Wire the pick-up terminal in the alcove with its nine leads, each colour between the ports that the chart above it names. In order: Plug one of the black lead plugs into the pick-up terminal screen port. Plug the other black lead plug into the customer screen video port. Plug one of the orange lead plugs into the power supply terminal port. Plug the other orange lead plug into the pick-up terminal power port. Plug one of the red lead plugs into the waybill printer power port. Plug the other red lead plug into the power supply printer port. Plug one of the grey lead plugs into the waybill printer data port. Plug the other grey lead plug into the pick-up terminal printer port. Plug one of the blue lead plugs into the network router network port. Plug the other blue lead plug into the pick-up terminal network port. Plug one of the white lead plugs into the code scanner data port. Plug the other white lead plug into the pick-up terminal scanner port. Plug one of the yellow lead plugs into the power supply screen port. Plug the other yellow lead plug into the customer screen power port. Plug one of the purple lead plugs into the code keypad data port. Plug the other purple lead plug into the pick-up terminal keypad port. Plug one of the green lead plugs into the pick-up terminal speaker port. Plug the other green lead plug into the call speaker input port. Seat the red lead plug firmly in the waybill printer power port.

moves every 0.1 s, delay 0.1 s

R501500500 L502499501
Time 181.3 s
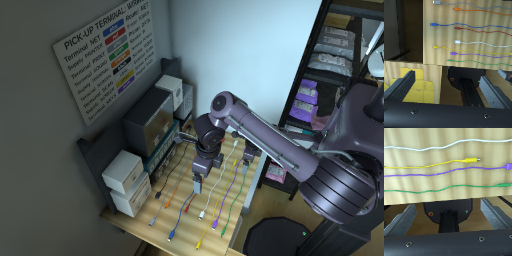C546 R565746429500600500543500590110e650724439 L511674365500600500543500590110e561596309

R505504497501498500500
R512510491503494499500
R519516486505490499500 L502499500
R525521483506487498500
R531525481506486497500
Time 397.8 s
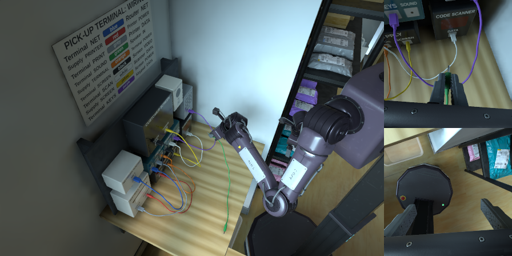C546 R628752457513599510562484577110e710709446 L519731460455582536563500578009e576703361

L460500496500483500500e479497514
L459510503500486500500
L461511508500491501500
L468507512
L480503510500499500500
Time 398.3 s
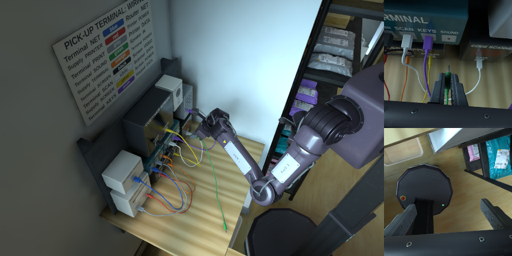C546 R627752457513599510562484577110e710709446 L497735462449582526544500590009e564700369

L490500506
L497499503
hold
L501499499
hold
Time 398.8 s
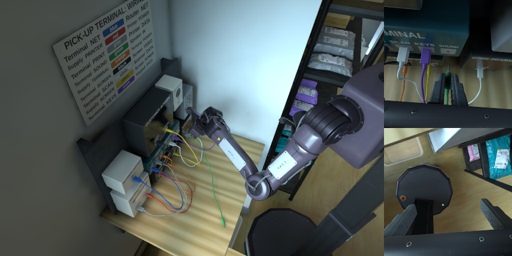C546 R628752457513599510562484577110e710709446 L494735464449582525544500590009e562700372

hold
L497499501
L492498502
L490498503
L490498504
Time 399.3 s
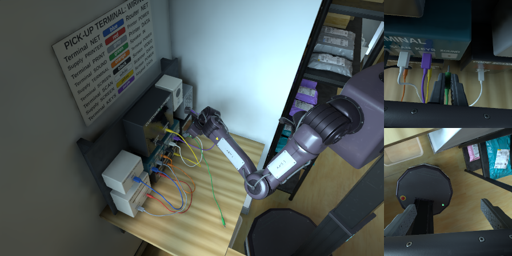C546 R628752457513599510562484577110e710709446 L491735465449582525544500590009e561699374

L493499503
L496498502
L498498502
L498498502
L498499502
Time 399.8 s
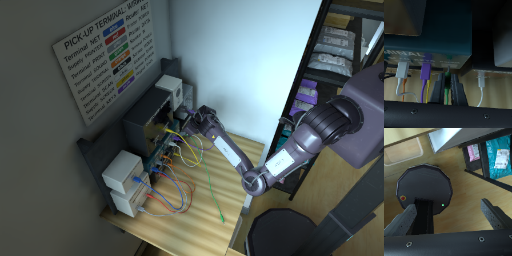C546 R628752457513599510562484577110e710709446 L488735467449582525544500590009e559698376

L497499502
L495498502
L494498503501500501500
L494498503
L493498503
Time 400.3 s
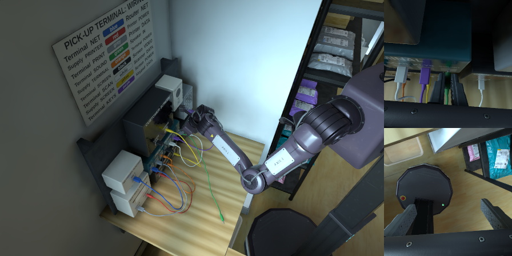C546 R628752457513599510562484577110e710709445 L486735467449582525544500590009e558698378

L491498504
L490498505
hold
hold
L496498502
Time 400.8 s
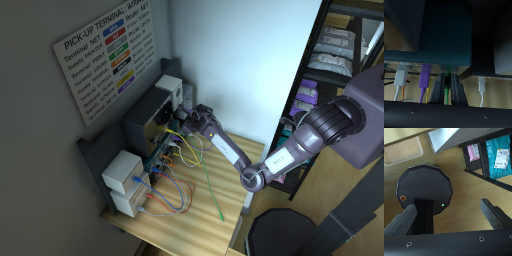C546 R628752457513599510562484577110e710709445 L485735468450583525544500590009e557698379

L499498500
L501498499
L502498499
hold
hold
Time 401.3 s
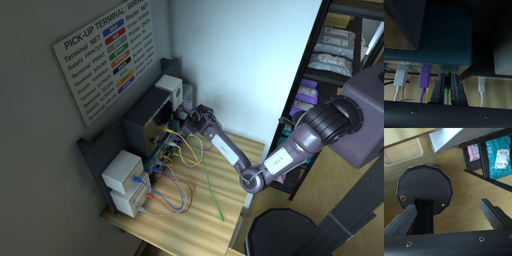C546 R627752457513599510562484577110e710709446 L485735468449582526544500590009e558698378

L502498499500500500519
hold
hold
hold
hold
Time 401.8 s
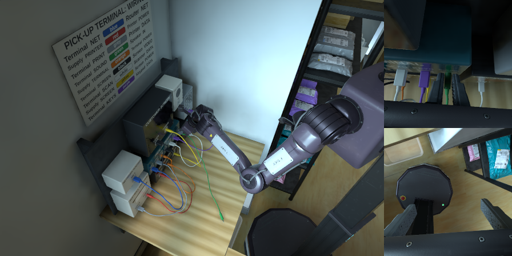C546 R628752457513599510562484577110e710709446 L485735468449582526544500590028e558698378

hold
L504498499
L508496497
L517494492
L526494487
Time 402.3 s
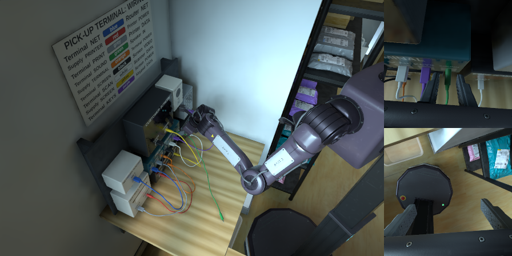C546 R628752457513599510562484577110e710709446 L489734466449582526544500590028e560699376

L535495483500499500500
L543496479500497500500
L546494475499494499500
L545490473499491497500
L541488472499488497500
